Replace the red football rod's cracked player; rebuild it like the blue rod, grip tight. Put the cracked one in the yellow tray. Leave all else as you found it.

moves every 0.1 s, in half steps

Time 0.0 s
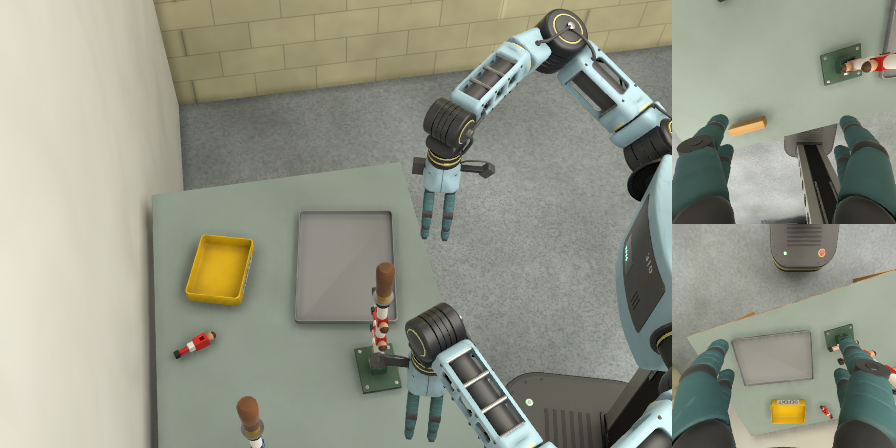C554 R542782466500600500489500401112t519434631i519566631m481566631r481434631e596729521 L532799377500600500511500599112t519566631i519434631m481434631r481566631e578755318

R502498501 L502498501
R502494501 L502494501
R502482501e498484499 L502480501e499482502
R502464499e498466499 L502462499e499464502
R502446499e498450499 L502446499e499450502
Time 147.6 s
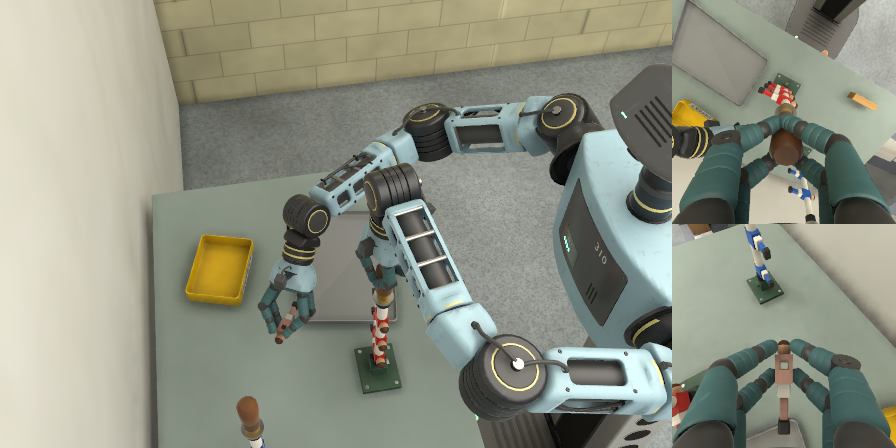C554 R469816420479577439406500533011t518486630i519514631m481514631r481486631e541769501 L515767418499600500558501419000t522503626i519492629m481496628r481507629e550725350

Rm500473486r500528486 L505502496501490498500t497518504i500488502m500483503r500514502
L505502496499482498500t497520505i500486503m500481504r500516503
Rr500528485 L507502496500464500500t497519505i500486503m500482504r500516504
Rm500473485 L508500498500442500500t498511503i500493501m500492502r500514503
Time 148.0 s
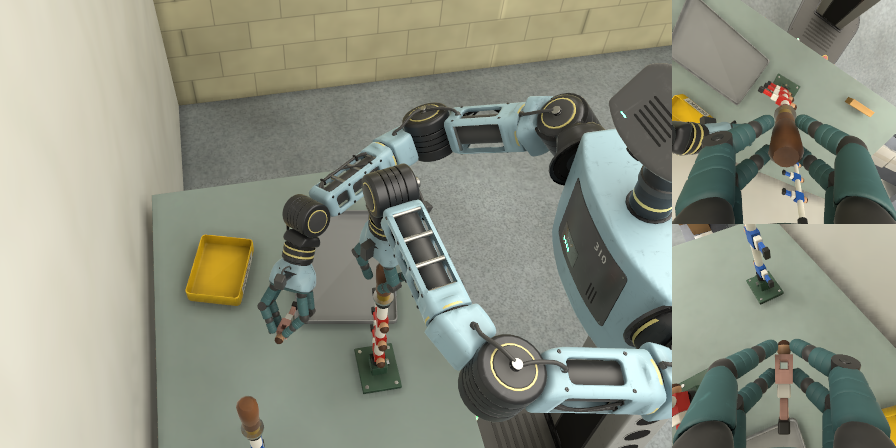C554 R469816420479577439406500533011t518486630i519514631m481514631r481486631e541769501 L515768417500600500566500425025t519521631i519480631m481480631r481519631e550726350

L504498499500412500500t499501500i500499500m500499500r500503501
L502500499500386500500t500496500m500502500r500498500
L502500499500372500500t500495499i500502500m500503500r500496499
L501500498500366500500
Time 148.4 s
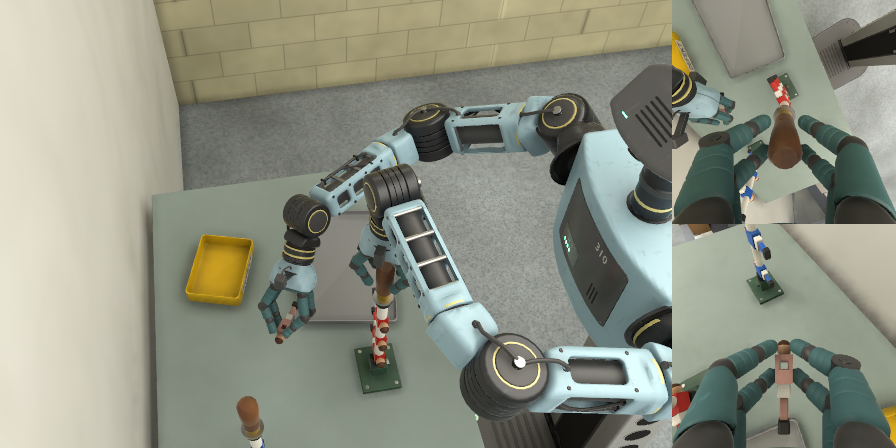C554 R469816420479577439406500533011t518486630i519514631m481514631r481486631e541769501 L515768418500600500597500474026t518521632i519479631m481479631r481522632e550725350

L503498497500364500500
L503498497501362502500t500499500m500501500r500498500
Rr500529485 L504498499501362502500t500499500i500501500m500501500
L504498499501362502500
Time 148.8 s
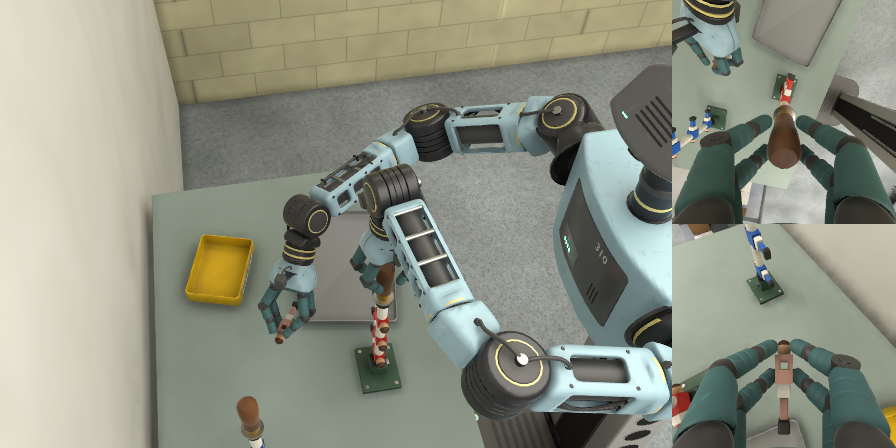C554 R469816420479577439406500533011t518486630i519514631m481514631r481486631e541769501 L515768417500600500586500552024t518520631i519480631m481480631r481520631e551723350

Rm500472485 L503498497500362500500
Rr500529484 L501498498502364499500
L501500498502364499500
L502500499500364500500
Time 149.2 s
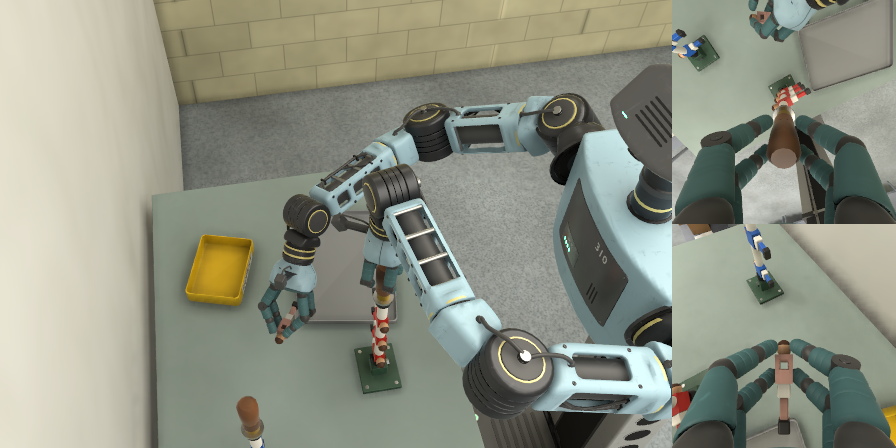C554 R469816420479577439406500533011t518486630i519514631m481514631r481486631e541769501 L515768417500600500523500597023t518519631i519481631m481480631r481519631e551722350

L504500499500362500500e505482503
Rm500472484 L504498499500362500500
L503498497500362500500
L503498497500362500500
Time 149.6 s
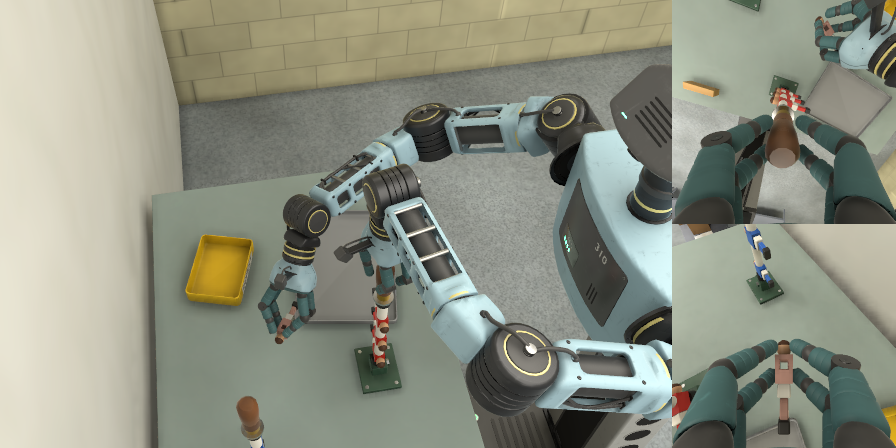C554 R469816420479577439406500533011t518486630i519514631m481514631r481486631e541769501 L515768417500600500445500584023t518519631i519481631m481481631r481519631e552719350

Rr500530484 L503500497500362500500
L502498499500364500500
L504498499500364500500
Rr500530483 L504498499500364500500
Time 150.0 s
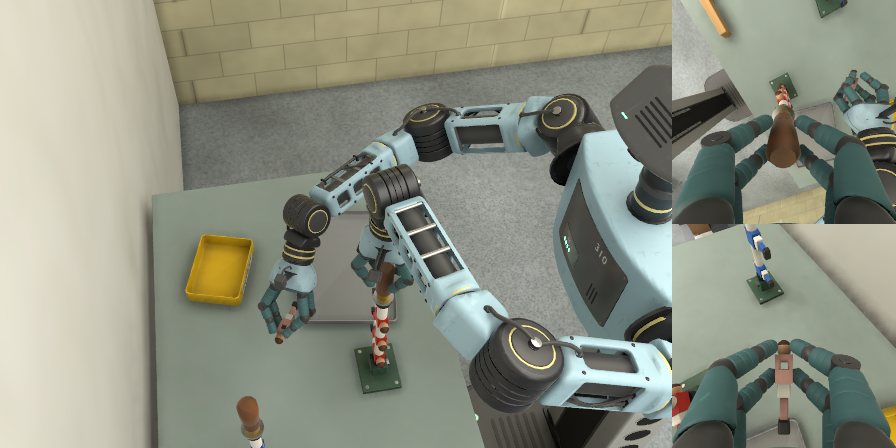C554 R469816420479577439406500533011t518486630i519514631m481514631r481486631e541769501 L515768417500600500402500519023t518519631i519481631m481481631r481519631e553716351

Rm500471484 L503498497500362500500
L503500497500362500500
L501500498500362500500
L502500499500364500500
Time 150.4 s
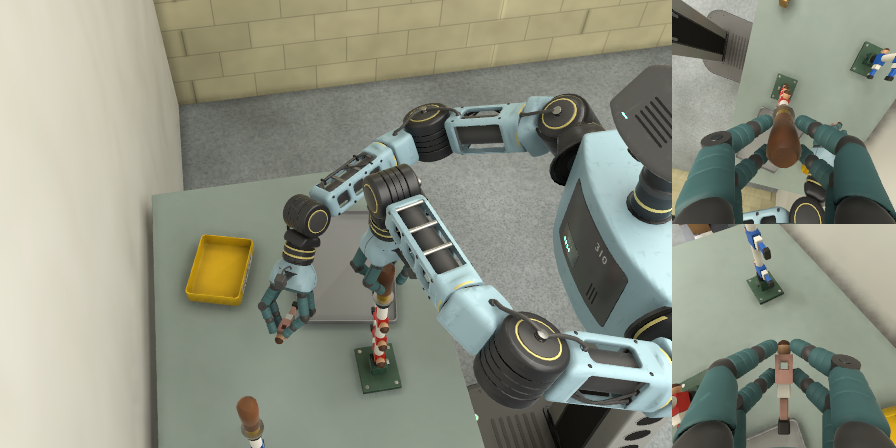C554 R469816420479577439406500533011t518486630i519514631m481514631r481486631e541769501 L515768417500600500418500442023t518519631i519481631m481481631r481519631e554713351

L502498499500364500500e509476510
L504498499500364500500
L504498499500362500500
Rr500531483 L503498497500372500500
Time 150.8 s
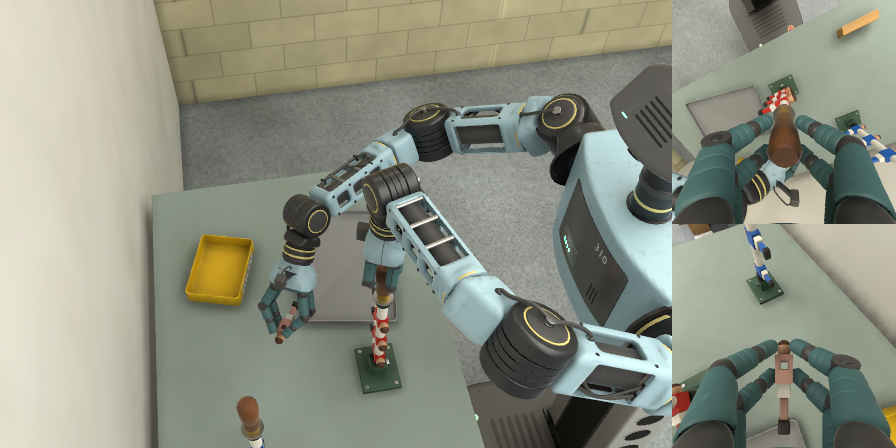C554 R469816420479577439406500533011t518486630i519514631m481514631r481486631e541769501 L515768418500600500484500401023t518519631i519481631m481481631r481519631e556709352

L503498497500412500500
Rm500471483 L503498497502454499500
hold
Rr500531482
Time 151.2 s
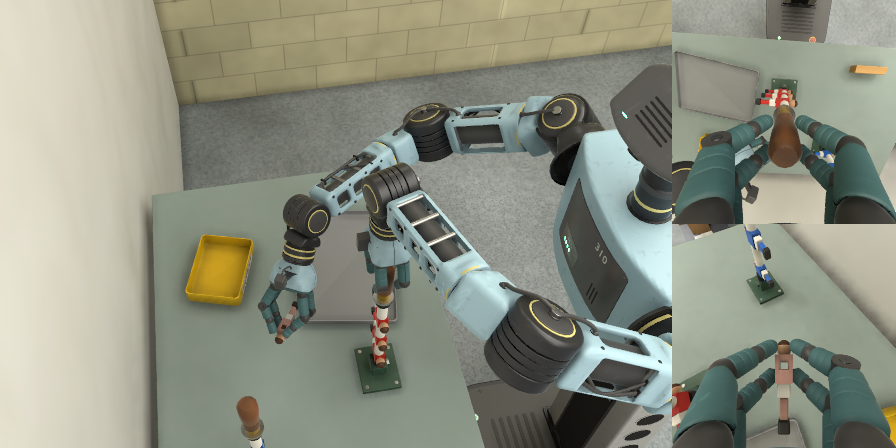C554 R469816420479577439406500533011t518486630i519514631m481514631r481486631e541769501 L515768417501600500523500403023t518519631i519481631m481481631r481519631e556707353

L501500498
Lt500499500i500502500m500502500r500499500
Rm500470483 Lt500495500i500506500m500506500r500495500
L504500499499502502500
L504498499501504502500t500495500i500506500m500506500r500495500
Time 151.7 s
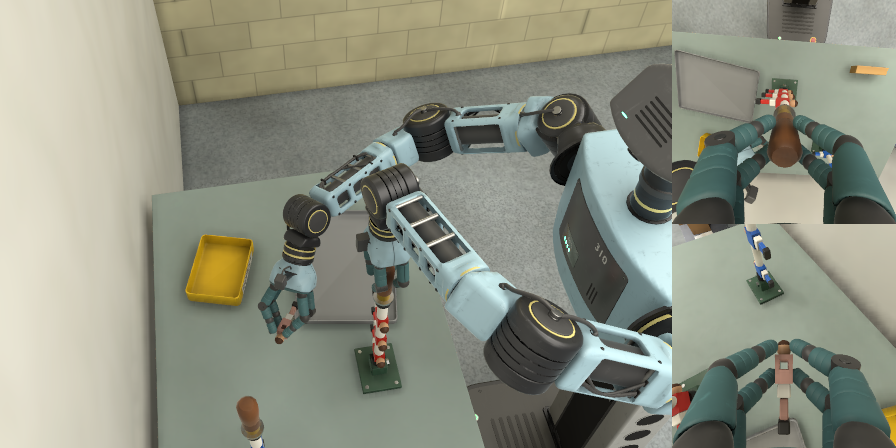C554 R469816420479577439406500533011t518486630i519514631m481514631r481486631e541769501 L515768417500600500523500403015t518516631i519485631m481485631r481516631e556707353

L504498499500508500500t500499500i500506500m500506500r500495500
Rr500532482 L503498497500520500500r500495500
L501500498500536500500t500489495i500515493m500515493r500485493
L503500497500566500500t500481491i500526485m500525486r500474486
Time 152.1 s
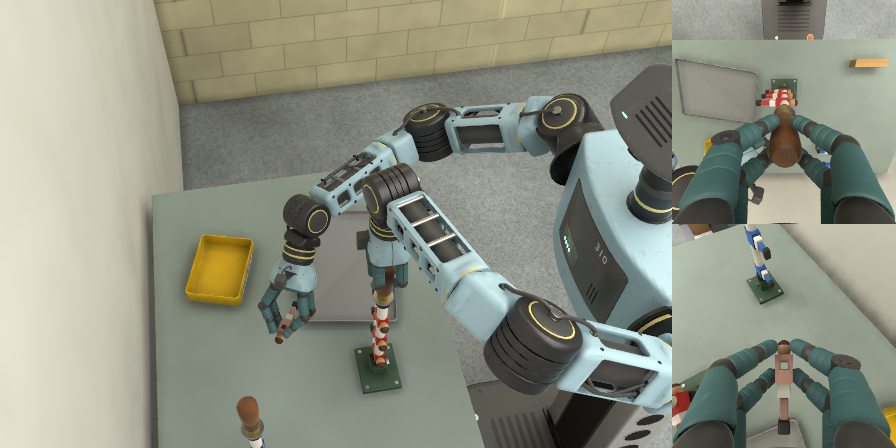C554 R469816421479577439406500533011t518486630i519514631m481514631r481486631e541769501 L515768417500600500513500401009t518514631i519488632m481489631r481512631e556707353

L503498497500598500500t500479489i500530480m500528482r500472482
Rr500532481 L504496499500622500500t500483491i500527483m500525484r500475485
L504496499500634500500t499482490i500530480m500526482r500473482
L503496497501638502500t498481490i500533477m500530479r500470479
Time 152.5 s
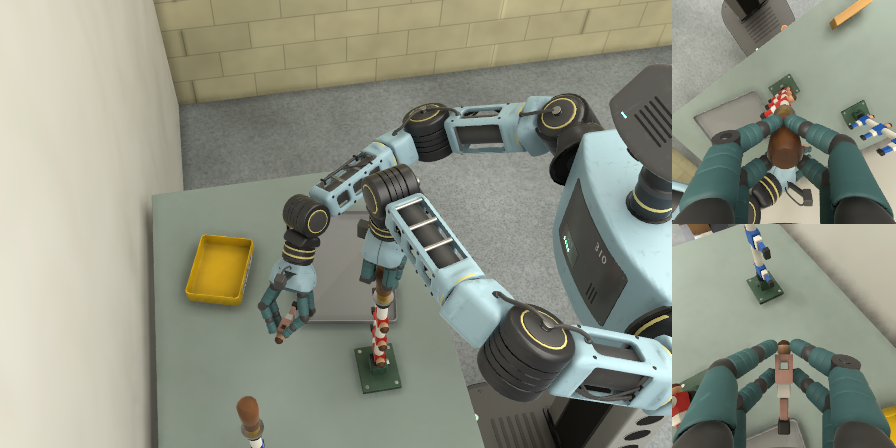C554 R469816420479577439406500533011t518486630i519514631m481514631r481486631e541769501 L515768418501600500452500412001t520508628i519491630m481494629r481508629e555711352

L503496497501638502500t498479488i500536474m500532476r500467476
Rm500470482 L501494498500638500500i500536473
L501494498500638500500i500535474
Rm500469482 L501494498500640500500t498482490i500534476m500530478r500468478
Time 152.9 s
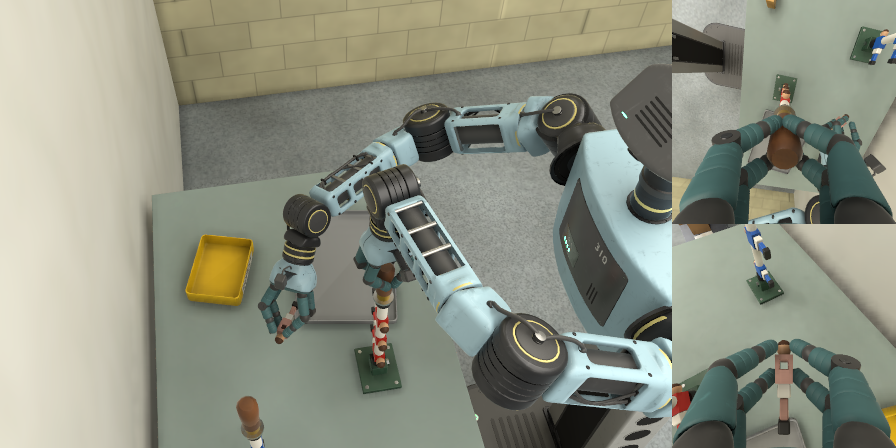C554 R469816420479577439406500533011t518486630i519514631m481514631r481486631e541769501 L516768417501600500403501474000t520506628i519491630m481495629r481508629e553715351

L501494498501640502500t498483490i500533477m500529479r500469479
Rr500533481 L501494498501640502500t498484491i500533478m500528480r500470480
L501494498501638502500i500532479m500527481r500471481
L499494498501638502500t498485492i500531480m500526482r500472482
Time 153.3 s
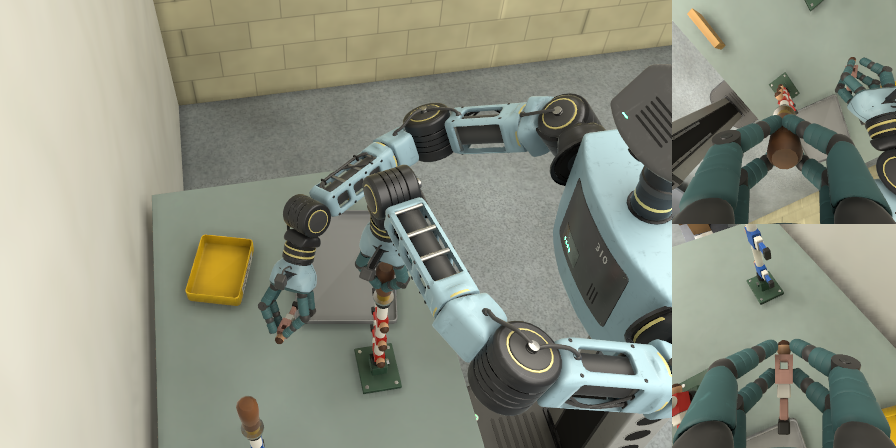C554 R469816420479577439406500533011t518486630i519514631m481514631r481486631e541769501 L516768417500600500415500553000t521506628i519491630m481494629r481508629e552718350

L499494498501640502500t498486492i500530480m500526483
L500494500500640500500i500530481m500525483r500473483
Rr500533480 L500494500500640500500t498486493i500529482m500525484r500474484
L500494500500638500500m500524485
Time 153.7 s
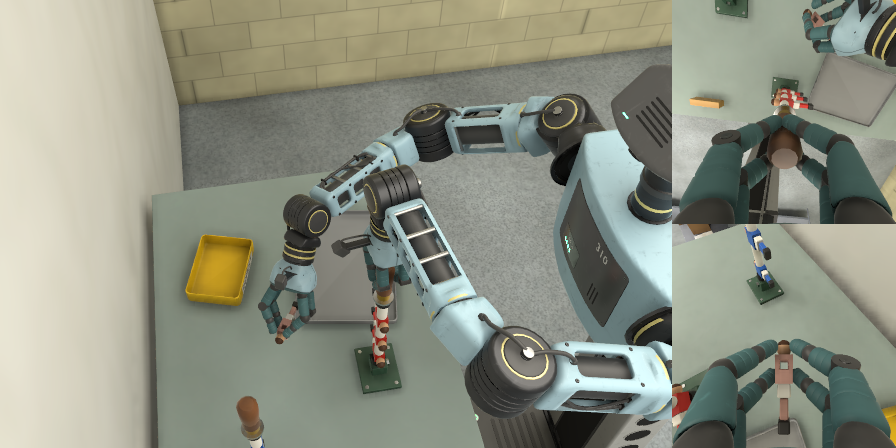C554 R469816420479577439406500533011t518486630i519514631m481514631r481486631e541769501 L516768417500600499471501596000t521506628i519491630m481494629r481508629e551721350

L500494500502638501500t498487493i500528483r500475485
L500494500502640501500t498487494i500527484m500523486
L501494502502640499500t498488494m500522486r500476486e499504502
L502494501500640500500i500526485m500522487r500477487
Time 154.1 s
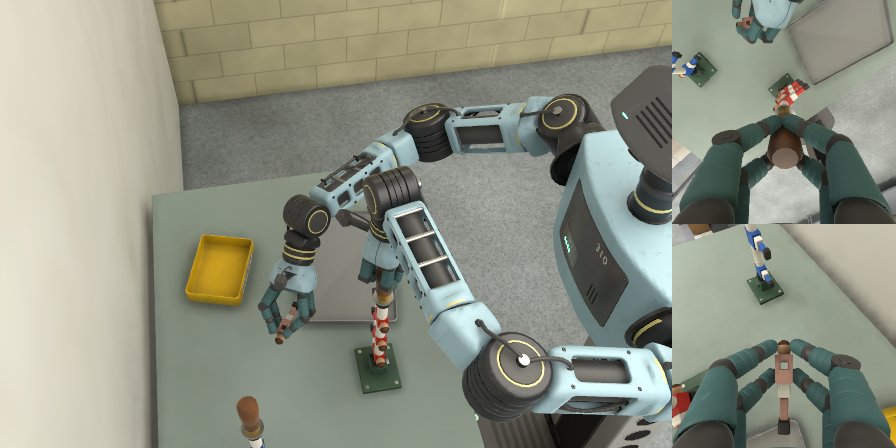C554 R469816420479577439406500533011t518486630i519514631m481514631r481486631e541769501 L515768417500600500558500582000t521506628i519491630m481494629r481508629e551723350

L502496501500638500500t498489494i500525486m500521488
L502496501501640502500t498489495i500524487m500520489r500478488
L502494501500640500500t498490495m500519489r500479489
Rm500468481 L502496501500640500500i500523487
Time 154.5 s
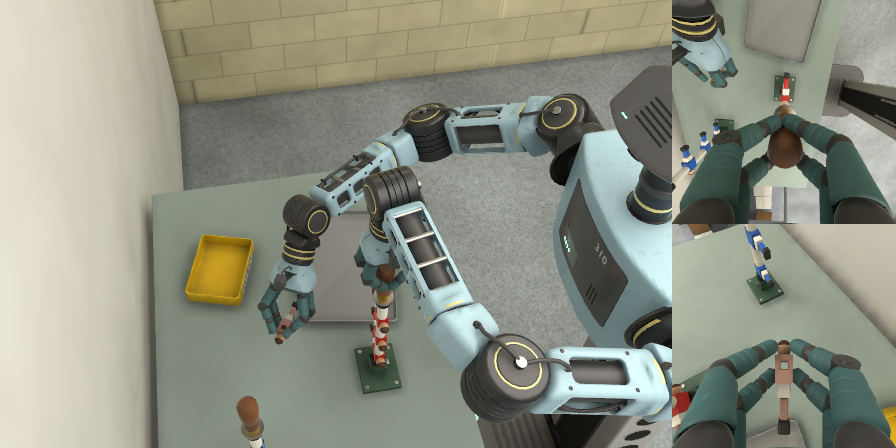C554 R469816420479577439406500533011t518486630i519514631m481514631r481486631e541769501 L515768417500600500599500514000t521506629i519491631m481494629r481509630e550724350

L504496501500640500500t498490495i500522488m500518490r500480489
Rr500534479 L504496501500638500500t498491496i500521489m500517491r500481490
L504496501500638500500i500520489m500516491
L504496501500610500500t498492496i500520490r500482491
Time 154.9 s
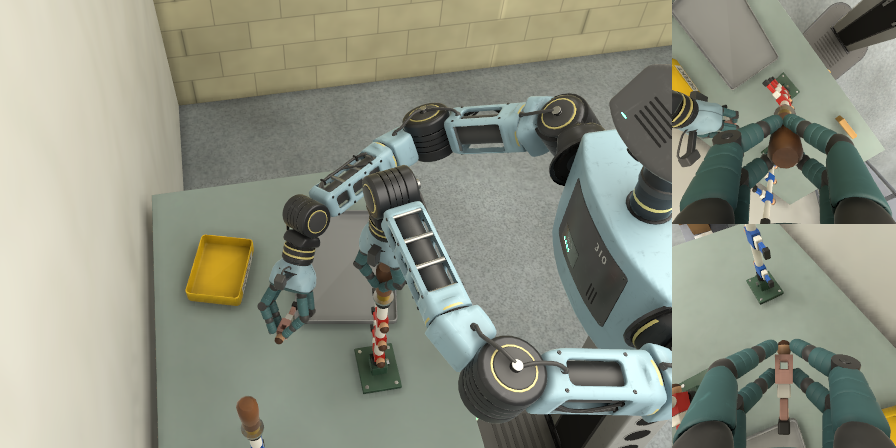C554 R469816420479577439406500533011t518486630i519514631m481514631r481486631e541769501 L515768417500600500579500438000t521507629i519491631m481494629r481509630e550726350

L504496499500568500500m500515492r500483492
Lt498492497i500519491
Lt498494498i500516493m500512494r500486494
Lt498496499i500513495m500509496r500489496
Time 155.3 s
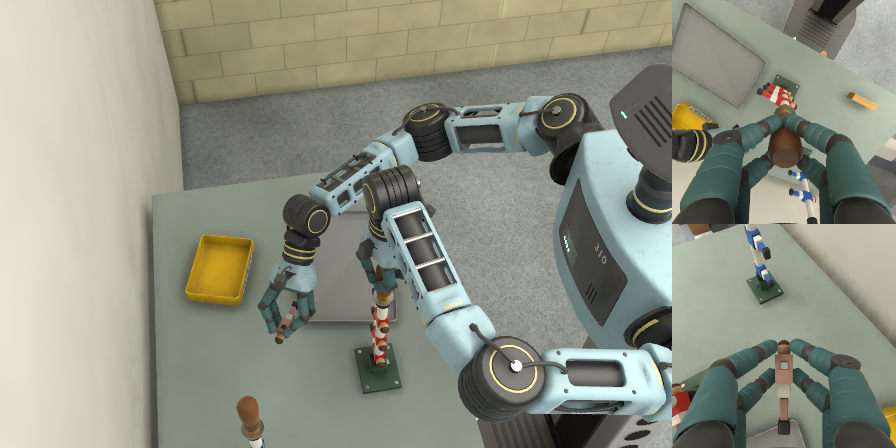C554 R469816420479577439406500533011t518486630i519514631m481514631r481486631e541769502 L515768417500600500557500418000t521507629i519491631m481494630r481509630e550726350

Li500512494m500508496
Lt498496499i500511495m500508497r500490496
Lt498497499i500510496m500506497r500492497
L504496499t498498500i500508497m500505498r500493498
Lt498499500i500507497m500503498r500495498
Rr500535479 L506496498i500506498m500502499
Lr500495498
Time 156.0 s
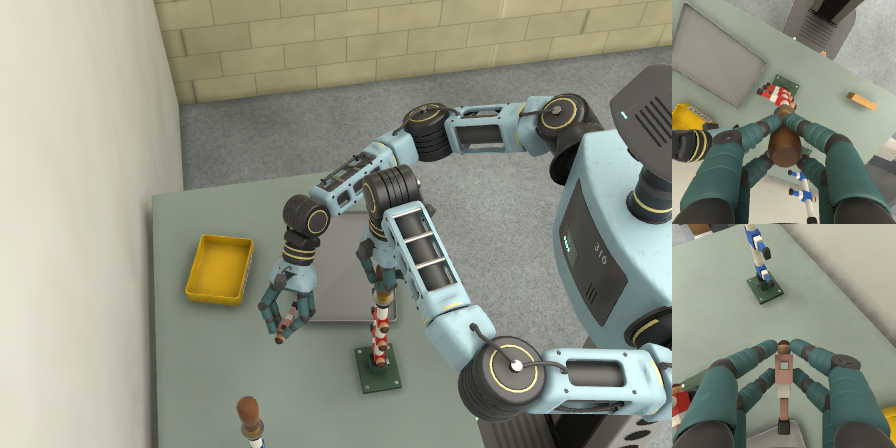C554 R469816420479577439406500533011t518486630i519514631m481514631r481486631e541769501 L515768417500600500557500418002t521507630i519490632m481492630r481509631e550726351

Rm500467480r500535478 Lt498500500i500505498m500502499r500496499
L504496499i500504498m500501499r500497499
Lr500498499
Lt499501500i500503498m500501499
Lt499504501i500500499m500498500r500501500
L504498499500496500500t499508501i500495499m500492501r500506500
L504498499500490500500t499511501i500492500m500489501r500509500
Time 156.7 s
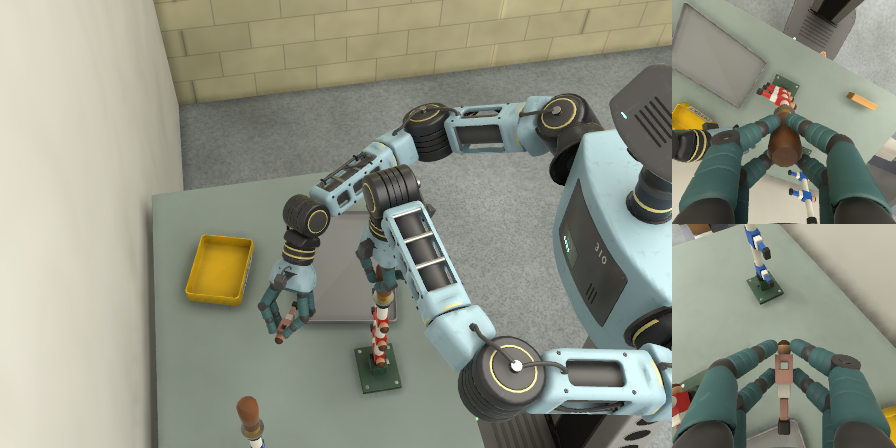C554 R469816420479577439406500533011t518486630i519514631m481514631r481486631e541769501 L515768417500600500557500418007t520511631i519488631m481490631r481511631e550726351

L504498499500482500500t499509501i500493500m500490501r500509500
L504498499501464502500t499506500i500495500m500494500r500507500
L503500497501442502500t499502500i500498500r500503500
L503500497500412500500t499500500m500499500
